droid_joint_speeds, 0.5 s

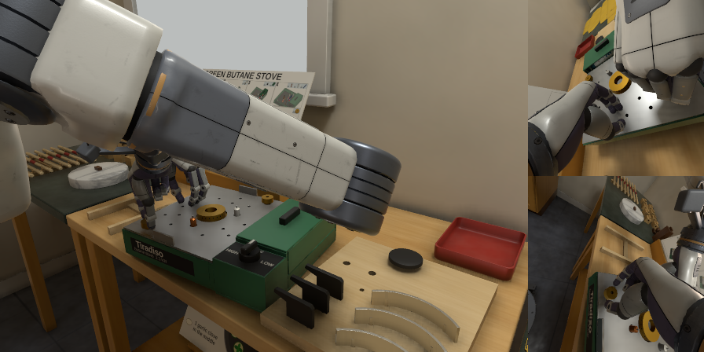R joints 51 40 -76 131 41 -67 32, 379 -21 869, 0 0 -100, 58 81 0, 19, tips 15 23 125, 15 70 125, 7 44 74, -10 40 66, -21 39 59. L joints 80 27 -100 92 98 -41 -30, 501 -25 860, 1 -1 -100, -4 100 -1, 18, tips 16 -32 123, 23 -64 125, 6 -66 125, -10 -40 66, -22 -39 60. Torso joints 690. Base. Camera -119 -509 1186, 85 40 -34, 41 -91 -3

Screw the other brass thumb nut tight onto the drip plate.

[-0.03, 0.00, -0.02, -0.02, -0.04, 0.03, -0.01, 0.80, 0.000, 0.000, 0.000, 0.000, 0.000, 0.000, 0.000, 0.000, 0.000, 0.000, 0.000, 0.000, 0.000, 0.000, 0.000, 0.00, 0.00, 0.00, 0.00, 0.00, 0.00, 0.00, 0.54, -0.002, 0.009, 0.000, 0.001, -0.004, 0.000, 0.002, -0.001, 0.000, 0.000, 0.000, 0.000, 0.000, 0.000, 0.000, 0.000, 0.000, 0.000, 0.000]
